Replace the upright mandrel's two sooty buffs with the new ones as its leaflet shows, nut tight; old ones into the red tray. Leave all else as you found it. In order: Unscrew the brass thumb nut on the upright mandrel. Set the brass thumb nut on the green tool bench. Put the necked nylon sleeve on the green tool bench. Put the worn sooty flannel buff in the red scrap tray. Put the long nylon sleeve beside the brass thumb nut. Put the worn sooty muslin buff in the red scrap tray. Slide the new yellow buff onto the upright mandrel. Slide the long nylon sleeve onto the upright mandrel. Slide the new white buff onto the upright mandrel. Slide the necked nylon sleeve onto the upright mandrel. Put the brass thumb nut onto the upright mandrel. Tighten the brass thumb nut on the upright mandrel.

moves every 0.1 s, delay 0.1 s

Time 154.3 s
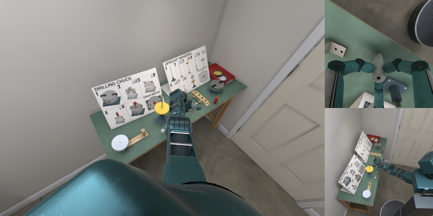C552 R535691384500600500418500443019t500482635i515509635m485509635e515610312 E546552

R500495500
R500489500
R499479500
R496469500500499500500
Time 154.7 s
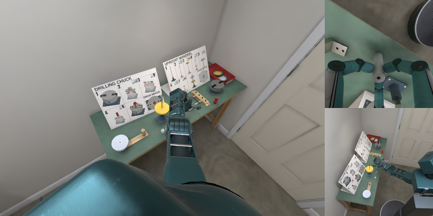C552 R535688384500600500418501443019t500482635i515509635m485509635e515614310 E546552

R490457500500498500500
R484449500500497500500
R480445501499496500500
R478445502499496500500
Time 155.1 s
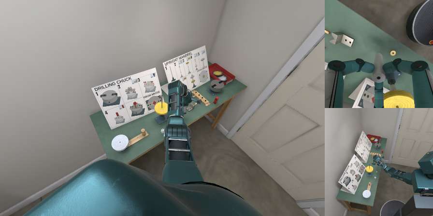C552 R530670384501600501419501441019t500482635i515509635m485509635e512617308 E546552

R479445503499496500500
R479445504499496501500
R479445503499496501500
R479445503500496500500
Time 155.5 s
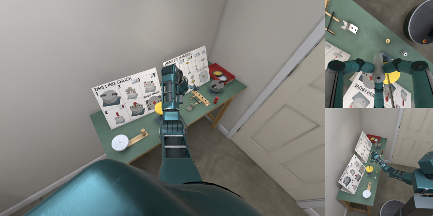C552 R521647385500600500423500436019t500482635i515509635m485509635e508610312 E546552

R477446502500496500500
R474448501499496500500
R469456500499495500500
R465467499500493500500
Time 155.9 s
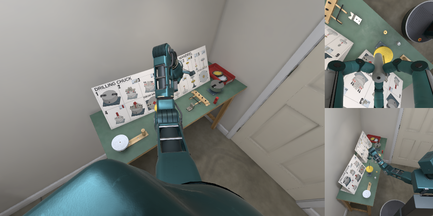C552 R511625386500600500427501432019t500482635i515509635m485509635e502600318 E546552

R466482498500493500500
R471494498500495500500
R483500499499497500500
hold
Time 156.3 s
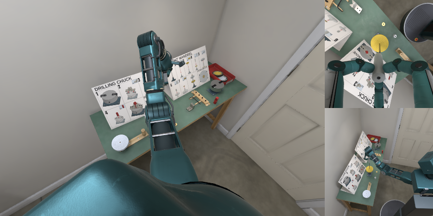C552 R498618385501600500433501426019t500482635i515509635m485509635e496597318 E546552

R501500500500500501500
hold
hold
R505504498
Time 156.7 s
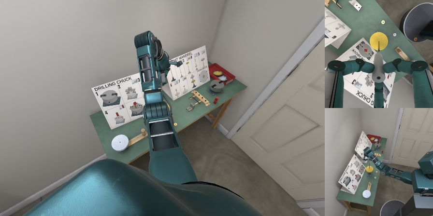C552 R498618385500600500433500425019t500482635i515509635m485509635e495597318 E546552

R509508497
R508509497
R504508498
R501507499
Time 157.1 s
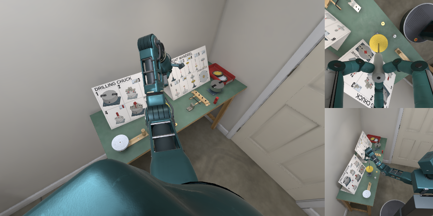C552 R500621384500600500433500425019t500482635i515509635m485509635e497601317 E546552

R500506500
R499505500
R500505500
hold
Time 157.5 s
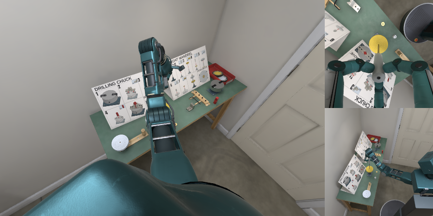C552 R500624384500600500433500425019t500482635i515509635m485509635e498602316 E546552

hold
hold
R500510500
R500521500
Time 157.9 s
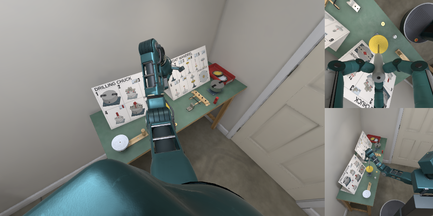C552 R500625384500600500433500425019t500482635i515509635m485509635e498603316 E546552

R500530499
R500532500t500505498i491494494m508494495
R500533500i491494494m508494495
R501533499i491494494m508494495
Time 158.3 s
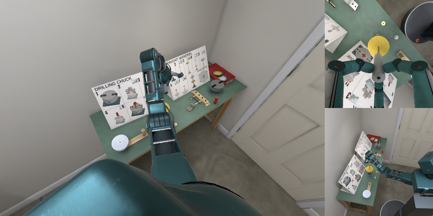C552 R500637385500600500433500425019t500482635i515509635m485509635e498609312 E546552

R500533499i491494494m508494494
R500533499i491494494m508494494
R501531499i492494494m508494494
R501526499i492494494m508494494
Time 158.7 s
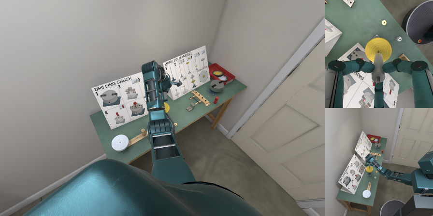C552 R500649384500600500433500425019t500482635i515509635m485509635e499613310 E546552

R501519499i492494494m508493494
R500513499i492494494m508493494
Ri492494494m508493494
R501502499i492494494m508493494
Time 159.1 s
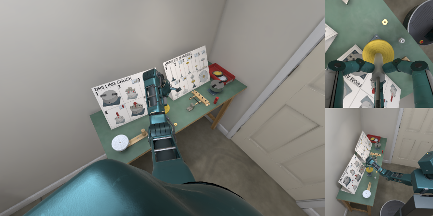C552 R500658384500600500433500425019t500482635i515508635m485509635e499615308 E546552

Ri492494494m508493494
Ri492494494m508493494
Rt500504498i494496496m506495496
Rt500501500i498498499m502498499
Rt500499500i501500500m499500500
Rt500499500
Rt500498500i502501500m499501500
R500500500t500498500i502501500m498501500
Rt500494500i506503500m495503500
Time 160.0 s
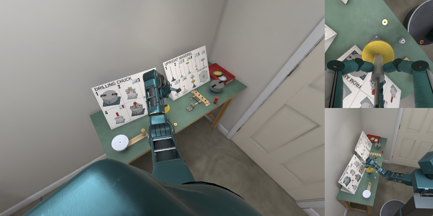C552 R501658384500600500433500425022t500480636i516509636m483510636e499616308 E546552

Rt500493500i507504500m492505500
Rm494504500
Ri504502501
hold
